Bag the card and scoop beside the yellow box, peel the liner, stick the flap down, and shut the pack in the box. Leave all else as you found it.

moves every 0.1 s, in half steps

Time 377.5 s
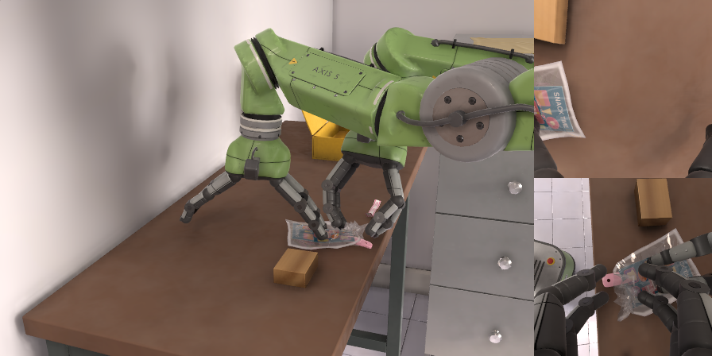C521 R531589439473588461409491541033t518476646i518524647m482525646r482475646e621537438 L493593445490599498401490513126t518601627i518397628m482399630r482602629e556535393

R508500496t500504500i500495500m500496500 Li500502501
R508498496t500504500i500495500m500496500r500505500 Lm500498498
R507498498t500504500i500495500m500496500r500505500
R507500498t500504500i500495500m500496500r500505500
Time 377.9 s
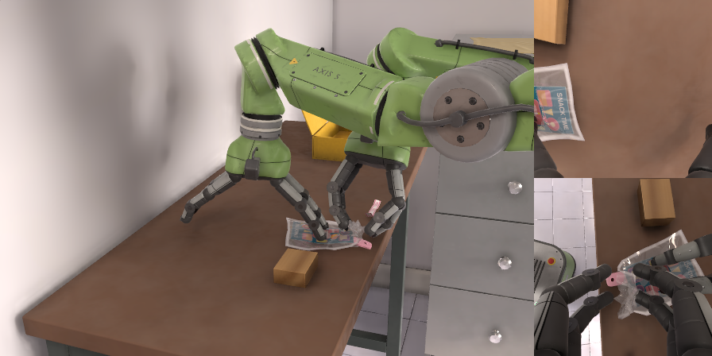C521 R532589439473588461409491541022t518481646i518518647m482520646r482481646e622538438 L493593444490599498401490514126t518601627i518399629m482398629r482602629e556536393

R507500498t500504500i500495500m500496500r500505500
R505500498t500504500i500495500m500496500r500505500
R506500496t500504500i500495500m500496500r500505500 Li500499499
R508500496t500504500i500495500m500495500r500505500
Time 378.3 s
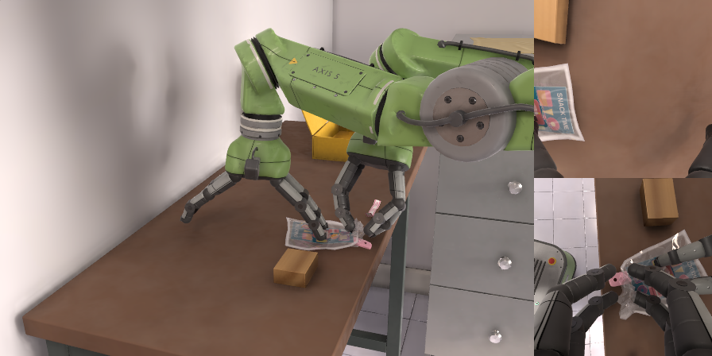C521 R533590438473588461409491541011t518486646i518513647m482516647r482487647e623538438 L493593445490599498401490514126t518601627i518399629m482398629r482602629e556535393

Rt500504500i500495500m500495500r500505500
R507498498t500504500i500495500m500495500r500505500 Li500499499
R507500498t500504501i500495500m500494500r500505500 Lm500498498
Rt500504501i500495500m500494500r500505500 Li500498499
